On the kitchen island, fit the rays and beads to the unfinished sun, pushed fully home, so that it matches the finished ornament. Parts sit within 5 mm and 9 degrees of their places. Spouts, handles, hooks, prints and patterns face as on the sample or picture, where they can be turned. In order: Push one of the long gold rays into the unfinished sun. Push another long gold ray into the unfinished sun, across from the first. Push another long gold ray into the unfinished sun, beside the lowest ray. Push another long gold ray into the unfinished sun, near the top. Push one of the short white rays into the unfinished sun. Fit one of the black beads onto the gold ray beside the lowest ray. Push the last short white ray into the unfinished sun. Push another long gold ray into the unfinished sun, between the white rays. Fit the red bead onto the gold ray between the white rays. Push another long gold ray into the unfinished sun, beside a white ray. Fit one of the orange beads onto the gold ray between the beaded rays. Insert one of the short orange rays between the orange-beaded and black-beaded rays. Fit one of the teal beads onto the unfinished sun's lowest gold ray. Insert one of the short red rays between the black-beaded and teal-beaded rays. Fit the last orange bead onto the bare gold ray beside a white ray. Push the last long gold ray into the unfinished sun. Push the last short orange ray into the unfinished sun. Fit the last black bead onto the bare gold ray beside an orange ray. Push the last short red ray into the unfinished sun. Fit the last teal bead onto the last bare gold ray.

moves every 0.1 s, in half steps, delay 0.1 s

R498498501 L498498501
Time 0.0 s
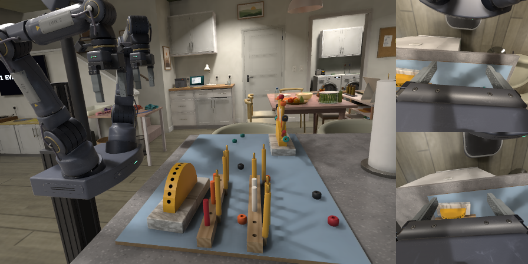C514 R439518431500600500524500597110e363472444 L448516502500600500524500597110e415468572

B502496500
B507487501
B513474503
R500502496 L500502496 B520462504
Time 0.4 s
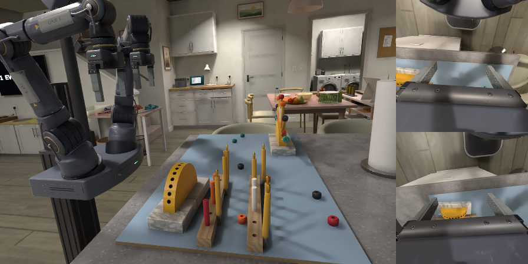C514 R440518429500600500524500597110e364472442 L449515499500600500524500597110e415468569

B524453504
B528448504
B528447505
B527448505
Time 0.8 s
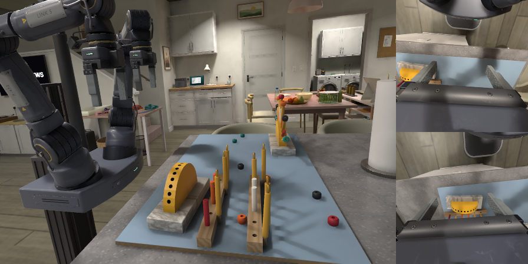C514 R447518406500600500523500597110e369472421 L455516477500600500523500597110e420468549

B523455504
B519463503
B514474502
B507486501
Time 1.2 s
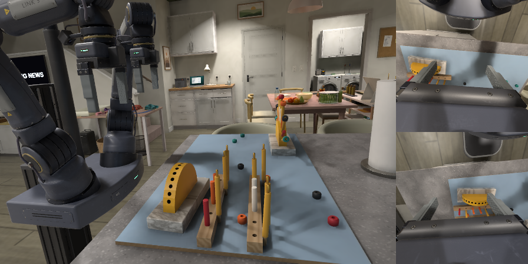C514 R453519387500600500522500598110e376472399 L460516458500600500522500598110e425468528

hold
hold
hold
hold
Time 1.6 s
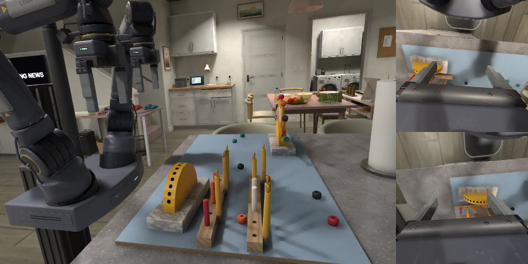C514 R453518385500600500521500598110e377472395 L461515456500600500521500598110e426468525

hold
hold
hold
L509508496500500500460
